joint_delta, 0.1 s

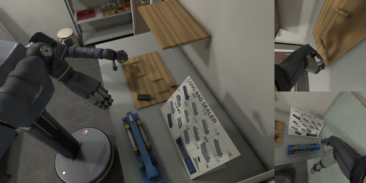R joints 116 15 -82 111 81 -98 94, 439 29 439, 0 0 -100, 100 0 0, 96, tips 15 -12 123, 21 106 124, 4 106 125, -13 107 122, -28 104 102. L joints -36 36 29 113 2 -71 28, 266 612 44, -30 38 -87, -79 -61 1, 7, tips 15 -31 124, 15 -60 126, 7 -45 64, -10 -42 56, -21 -41 52. Torso joints 809. Camera 728 -245 931, -24 55 -80, 95 30 -8

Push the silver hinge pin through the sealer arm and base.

R500500500501500500501500 L477489560503606548483493t501491498i501509498m500500500r500499500l501500500
